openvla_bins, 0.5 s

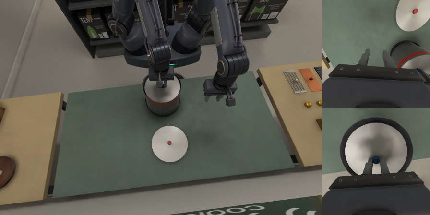R 5 -115 760, 4 39 92, -100 3 3, 21. L 225 -39 656, 4 40 92, -100 3 3, 40. Base. Camera 831, -4 -40 -92

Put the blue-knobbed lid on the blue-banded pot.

128 128 129 127 128 128 92 128 128 128 128 128 128 92 128 128 128
